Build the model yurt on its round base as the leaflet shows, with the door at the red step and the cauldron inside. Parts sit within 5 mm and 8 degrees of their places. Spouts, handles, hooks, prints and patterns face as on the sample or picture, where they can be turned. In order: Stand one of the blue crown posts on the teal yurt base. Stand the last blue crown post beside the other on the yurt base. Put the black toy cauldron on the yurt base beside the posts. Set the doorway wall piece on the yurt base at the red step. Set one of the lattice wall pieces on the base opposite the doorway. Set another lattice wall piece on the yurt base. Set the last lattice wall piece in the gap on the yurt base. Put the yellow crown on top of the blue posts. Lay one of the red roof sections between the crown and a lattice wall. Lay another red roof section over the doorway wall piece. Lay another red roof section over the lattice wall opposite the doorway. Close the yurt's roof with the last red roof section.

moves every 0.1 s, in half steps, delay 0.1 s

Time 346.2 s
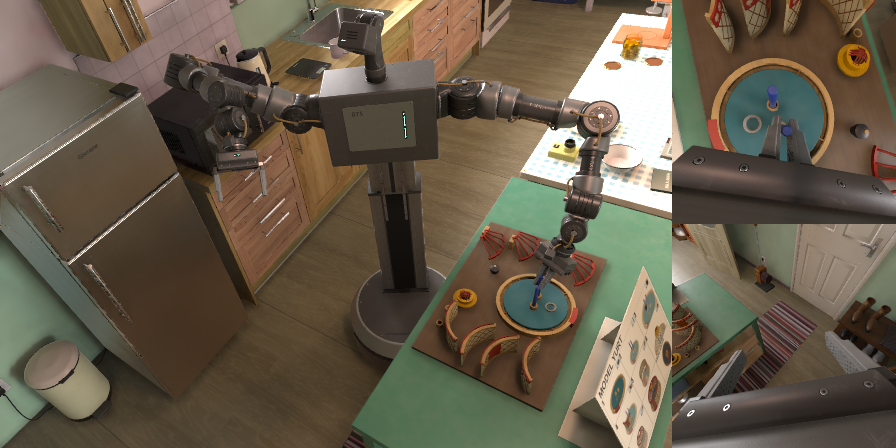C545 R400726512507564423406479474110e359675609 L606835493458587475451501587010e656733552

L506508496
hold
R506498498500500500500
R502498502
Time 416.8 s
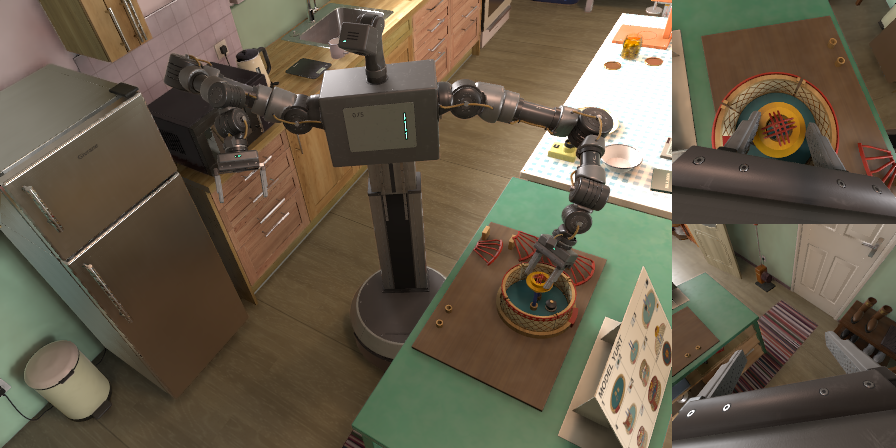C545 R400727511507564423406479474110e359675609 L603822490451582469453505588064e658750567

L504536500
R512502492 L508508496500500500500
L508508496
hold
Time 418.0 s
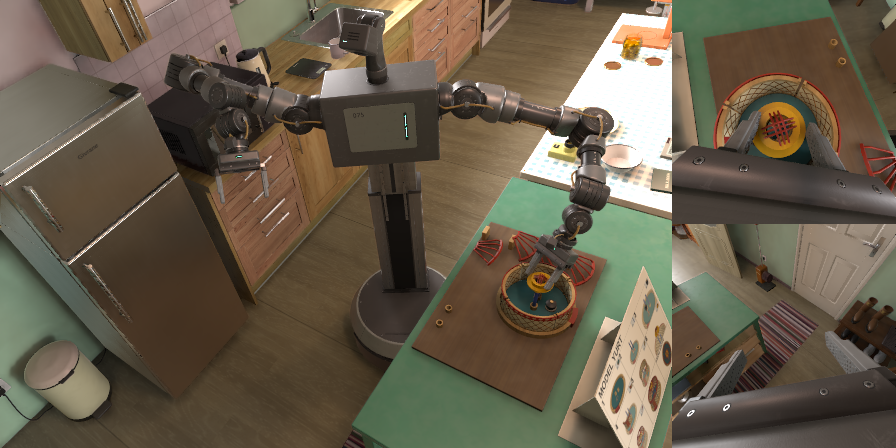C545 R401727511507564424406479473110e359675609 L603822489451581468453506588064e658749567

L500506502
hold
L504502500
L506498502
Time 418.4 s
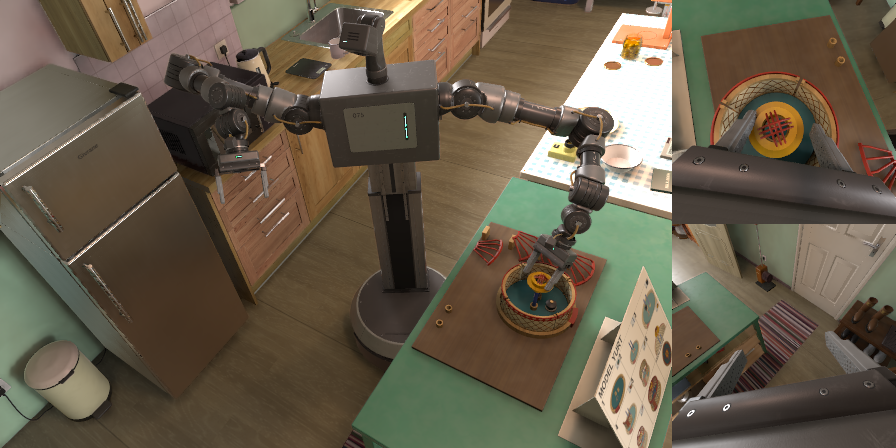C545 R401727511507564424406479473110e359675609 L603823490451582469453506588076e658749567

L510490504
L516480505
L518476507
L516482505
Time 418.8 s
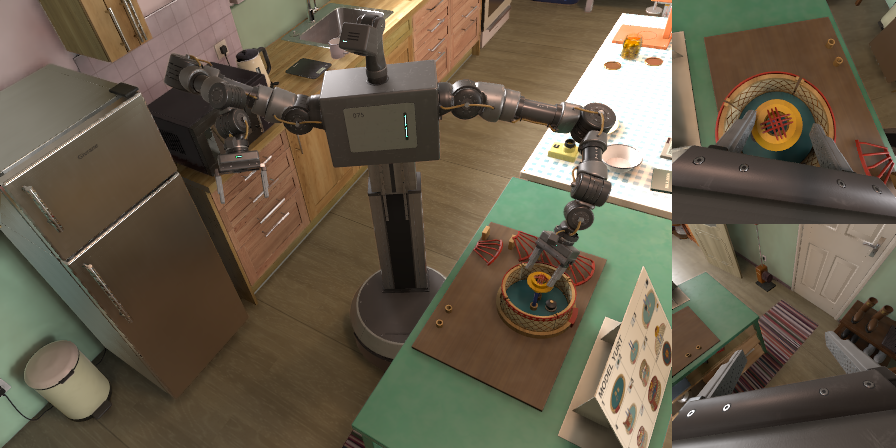C545 R401727511507564424406479473110e359675609 L605819491451582469453506588076e659746568

L510488506500498502460
L506494506500496502460
L506496510502490500460
L507498518502480498460
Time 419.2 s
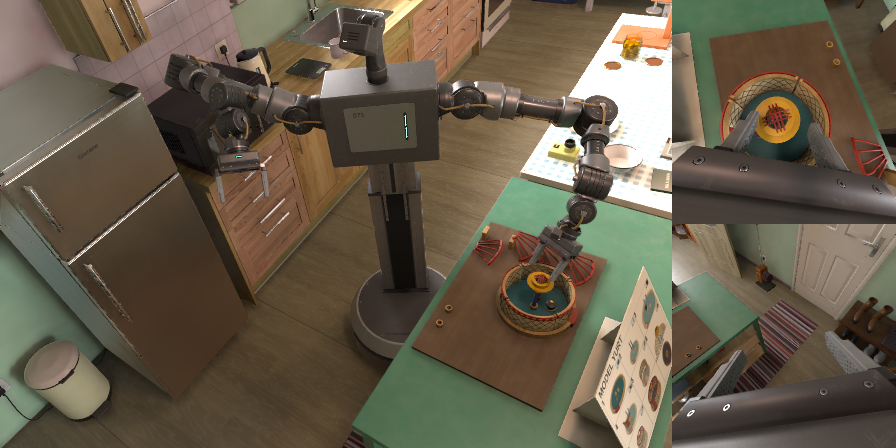C545 R401727511507564424406479473110e359675609 L606816493452581468451505587061e661742570

L507500526504474496460
L505504534504468498500
L507510536504464498500
L508514538504462498500
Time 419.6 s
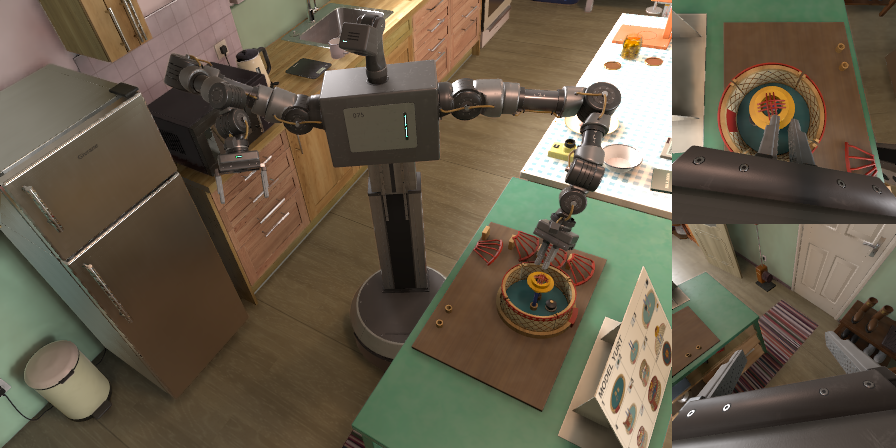C545 R401727511507564424406479473110e359675609 L607816498461583461435505576014e663733574

L508518538504462498500
L510520538506462498500
L510520540506462500500
L510520540506464500500
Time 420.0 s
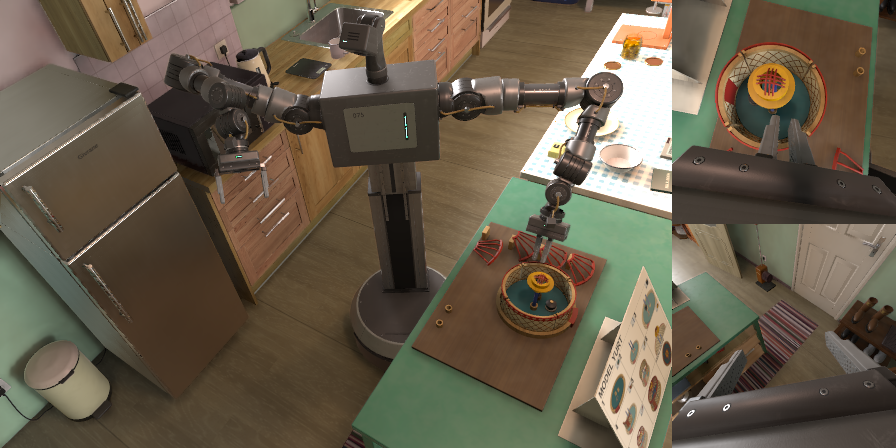C545 R401727511507564424406479473110e359675609 L608819506474585455417504556014e664725576

L508520542506464498500
L510522542506462498500
L510522542506462500500
L510522544506462500500
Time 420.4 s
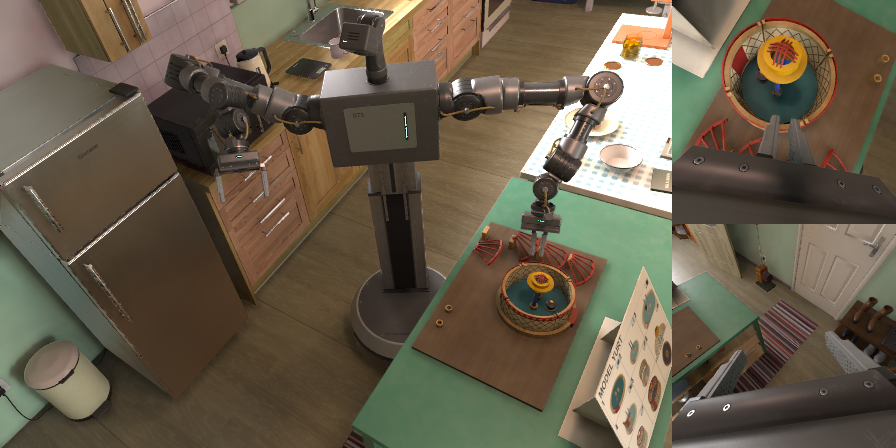C545 R401727511507564424406479473110e359675609 L609822514487587453405503532014e664724576

L510522544506464500500
L512524546506462500500
L512524546506462502500
L510524548506462502500
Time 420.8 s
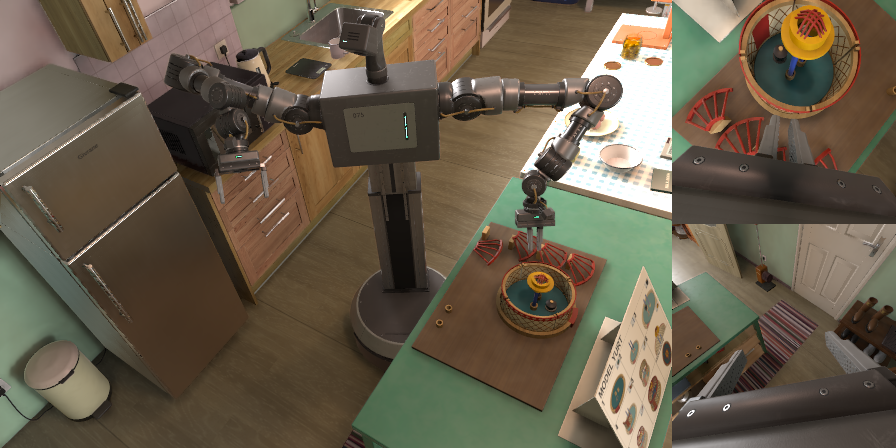C545 R401727511507564424406479473110e359675609 L610825523500589455400502506014e664726577

L512524550508462502500
L512524552508462502500
L516526551506462500500
L518528551506462500500
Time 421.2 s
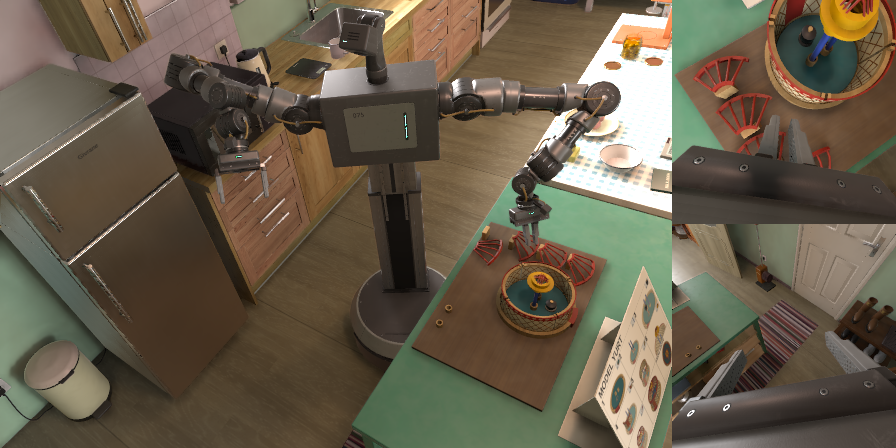C545 R401727511507564424406479473110e359675609 L611828532510591460402502479014e663732577

L522530551506462502500
L524530549506462502500
L524530545504462500500e474582449
L525526531502470500500e469564437
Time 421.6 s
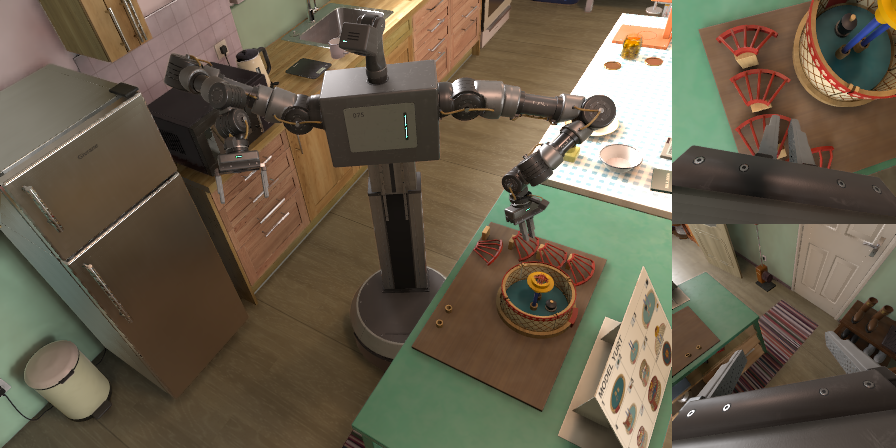C545 R401727511507564424406479473110e359675609 L611832541519593467412502453014e662743576

L525526521500478500500e473538433
L527528521502480500500e477518427
L529526521502480502500e471504421
L531526521502480502500e464498411
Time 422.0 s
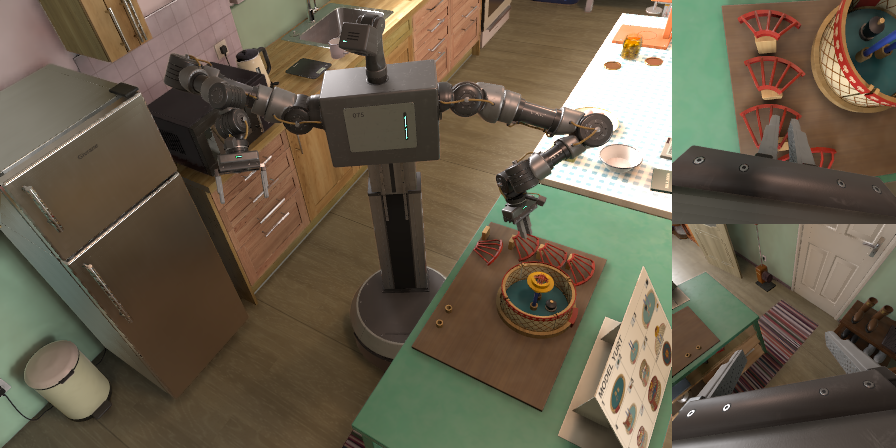C545 R401727511507564424406479473110e359675608 L611834546524593471420502440014e657750565

L529526523502478502500e460500402
L531522517502480502500e455498414
L530520511502486500500e465502429
L528518505502492500500e474506451
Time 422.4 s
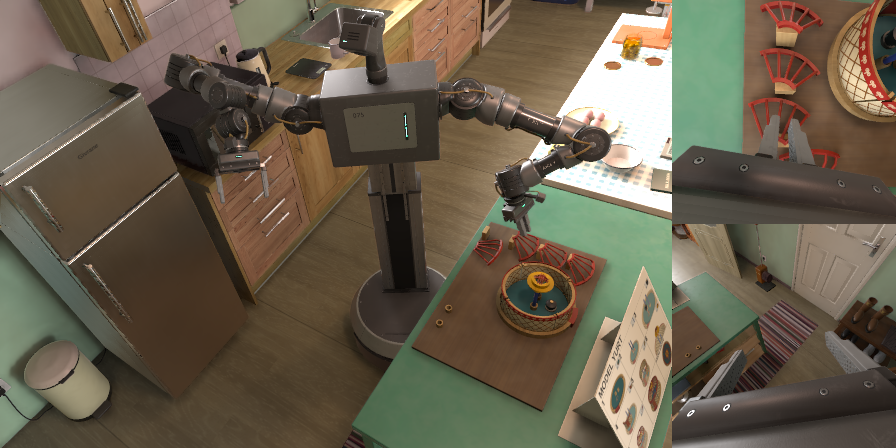C545 R401727511507564424406479473110e359675609 L612836550527593475429501429014e652749550

Le481504465
L520516497e480494461
L520512497e474482445
L522510495500500502500e474480449
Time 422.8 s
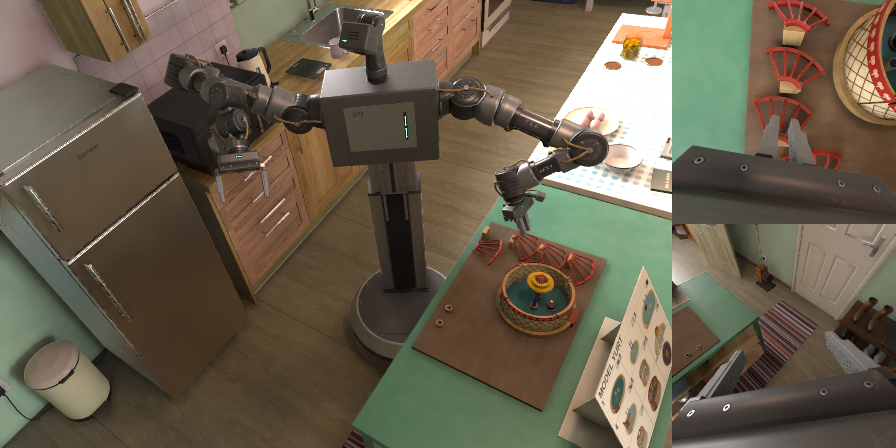C545 R401727511507564424406479473110e359675608 L612836552528593476431502427014e649748545

R502502496 L524512493e481490465
hold
hold
hold
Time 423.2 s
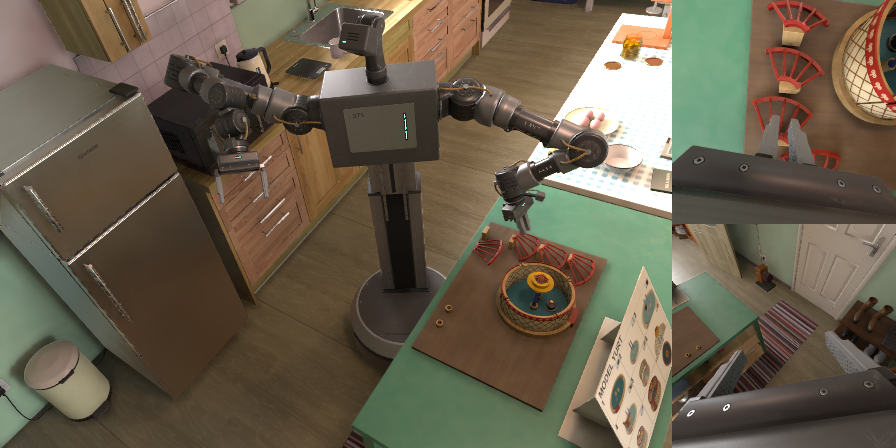C545 R401727511507564424406479473110e359675609 L612835551528593475431502427014e647746541

L524514495
hold
L520520497502500502500e502502500
L522526497e523502535
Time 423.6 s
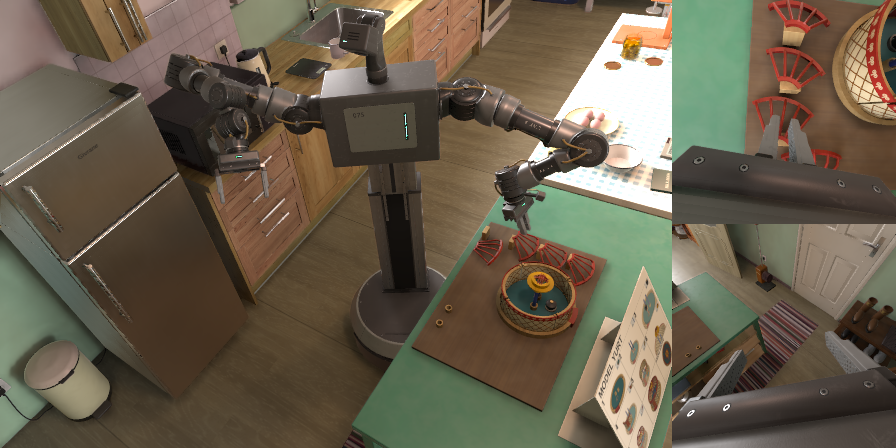C545 R401727511507564424406479473110e359675609 L612836552528593476431502428014e648746542

L522534499502498506500e543500586
L524540501502500508500e546496602
L526546499e538496591
L522550493498502506500e522498557
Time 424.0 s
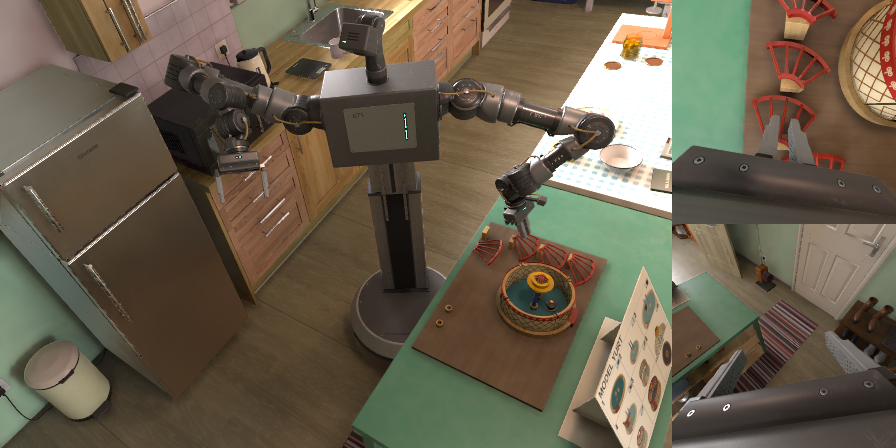C545 R401727511508564424406479473110e359675608 L613841551526594478432502427014e656745558

L518552489498502506500e509506530
L514550489498502506500
L510540492
L510542492
